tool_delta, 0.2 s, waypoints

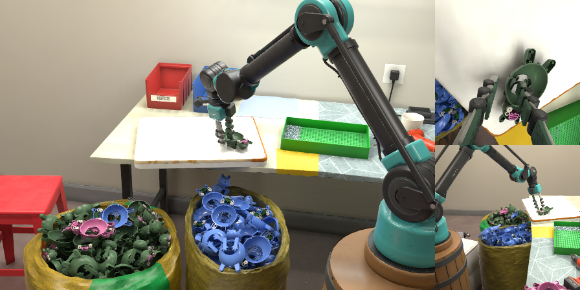R 47 792 1675, 17 95 27, 54 -31 78, 32. Camera 1540, 1 44 90, 100 -2 0

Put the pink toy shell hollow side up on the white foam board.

R501499480500500500500
